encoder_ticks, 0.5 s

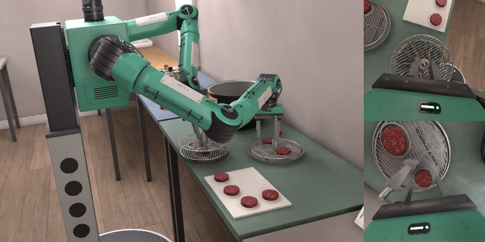R joints 53 29 -58 83 57 -97 -23, 649 -188 62, 0 0 -100, -91 40 0, 62. L joints 99 1 -127 114 44 -26 -120, 389 -156 98, 6 -56 -82, -99 -11 0, 27. Torso joints 689. Base. Camera -40 -1515 677, 23 91 -34, 96 -28 -8
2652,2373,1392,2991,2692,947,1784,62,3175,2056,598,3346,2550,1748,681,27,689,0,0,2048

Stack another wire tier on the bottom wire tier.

2695,2481,1350,3223,2799,890,1892,62,3175,2055,598,3346,2550,1748,681,17,689,0,0,2048
